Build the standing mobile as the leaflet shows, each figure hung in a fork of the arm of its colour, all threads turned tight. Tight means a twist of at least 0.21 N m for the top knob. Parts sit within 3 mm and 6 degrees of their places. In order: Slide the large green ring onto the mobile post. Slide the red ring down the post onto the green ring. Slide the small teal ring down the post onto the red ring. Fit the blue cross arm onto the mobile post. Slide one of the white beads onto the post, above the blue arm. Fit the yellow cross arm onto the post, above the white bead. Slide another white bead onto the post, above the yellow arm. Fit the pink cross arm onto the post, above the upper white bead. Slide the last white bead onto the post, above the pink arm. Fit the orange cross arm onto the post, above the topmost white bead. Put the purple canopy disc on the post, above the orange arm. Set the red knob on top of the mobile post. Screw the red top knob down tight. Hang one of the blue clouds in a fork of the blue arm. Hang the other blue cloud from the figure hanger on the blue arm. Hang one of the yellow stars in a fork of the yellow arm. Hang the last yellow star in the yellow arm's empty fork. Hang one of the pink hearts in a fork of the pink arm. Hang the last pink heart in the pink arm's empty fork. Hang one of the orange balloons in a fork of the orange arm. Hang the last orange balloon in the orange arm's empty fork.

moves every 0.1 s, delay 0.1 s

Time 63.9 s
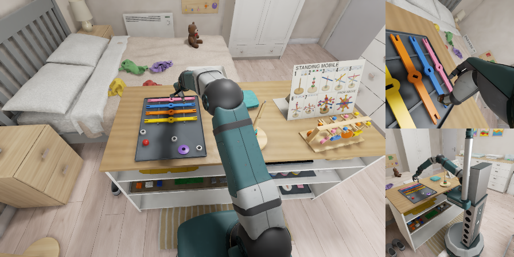C550 R483664441510599510453496588033t515513625i515580625m506544574e519577335 E495550

R466520514501490496500
R476514509502493497500
R488507504502496498500
R495502501
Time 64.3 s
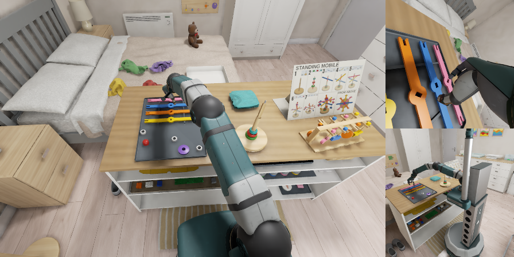C550 R469672447515598513441498581033t515513625i515580625m506544574e512594340 E495550

R499500500500500500500
hold
hold
R500507500
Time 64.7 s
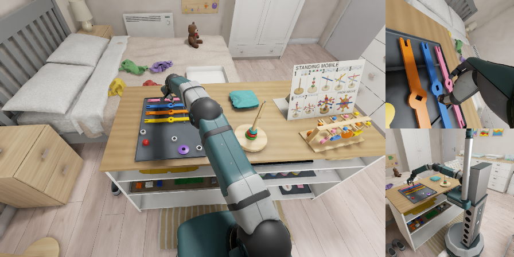C550 R468673447516598514440498580033t515513625i515580625m506544574e511596341 E495550

R501514499
R501519499
R501517500
R500514500
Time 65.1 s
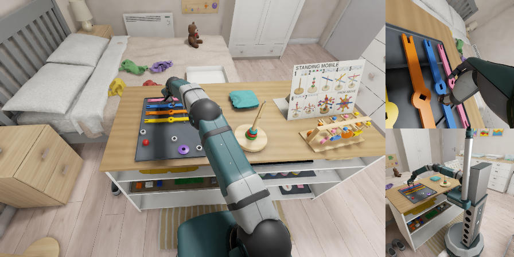C550 R468678447516598514440498580033t515513625i515580625m506544574e511598341 E495550

R500512500
R500507500
R500502500
hold
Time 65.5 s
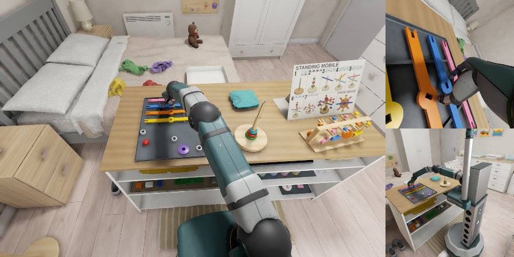C550 R468683447516598514440498580033t515513625i515580625m506544574e511600342 E495550

Rt500505500i500495500
hold
Rt500505500i500495500
Rt500505500i500495500
Ri500495500
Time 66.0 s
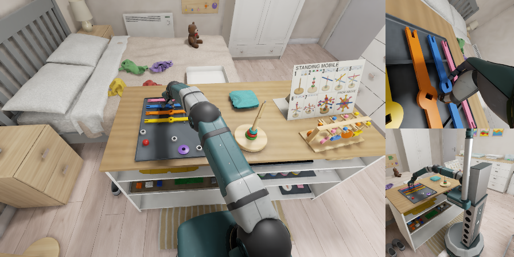C550 R468683447516598514440498580027t515518625i515576625m506544574e511600342 E495550

Rt500504500i500495500
Rt500501500i500499500
Rt501505499i501496499m500500499
Rt501508498i501493498m500500497
hold
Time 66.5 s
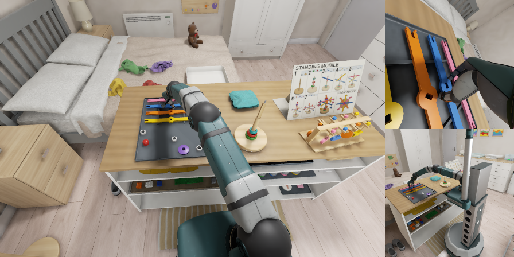C550 R468683447516598514440498580023t515521625i515573625m506544574e511600342 E495550

Rt500508499i501492499m500500497
Rm500500497
Rm500500497
Rm500500497
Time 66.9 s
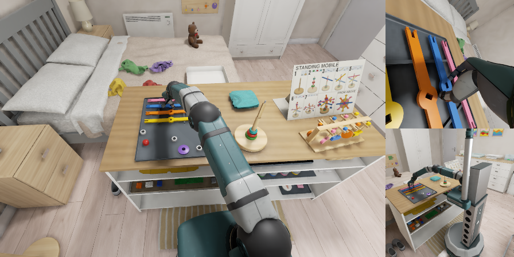C550 R468683447516598514440498580021t515522624i515572625m506544570e511600342 E495550

hold
R500498500t500507499i500493499m500500497
R501488499t500506499i500494499m500500497
R504476498t500505499i500495499
R513465493500501500500m500501499
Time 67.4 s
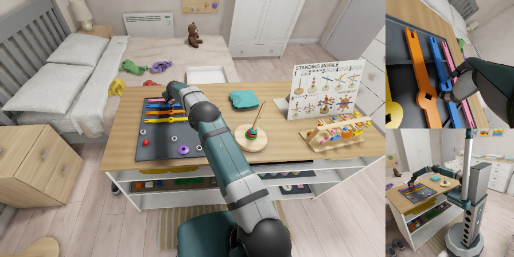C550 R468681447516598514440498580021t515522625i515572625m506544566e511599341 E495550

R523460486500503500500t500504499m500501501
R530457481500504500500i501496499
R534458479500504500500m500500502
R536459479499504500500i501496500
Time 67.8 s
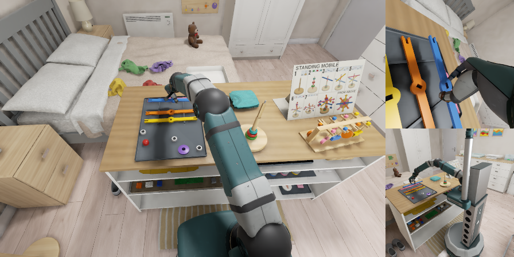C550 R475666442516598514442498582022t515521624i515572625m506545566e515582336 E495550

R536460479499504500500
R537460479499505500500
R539461478499505500500m500500501
R540462477499505499500
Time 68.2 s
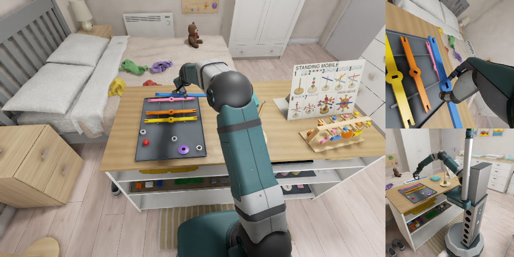C550 R490650433516598513447497585022t515521624i515572626m506544567e523563326 E495550

R540464477499505499500
R540465477499506500500
R541465476499506500500
R542465476500506500500
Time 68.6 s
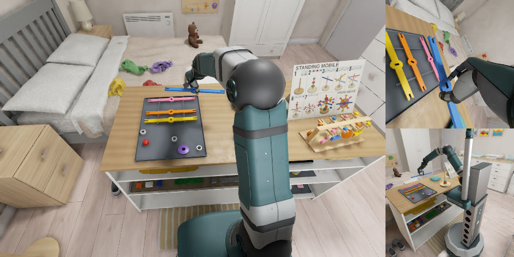C550 R505635424517598512454498589022t515521624i515572626m506544568e531551313 E495550

R543466476499507500500
R543468475499507500500
R544470475499507500500
R547475473499508500500
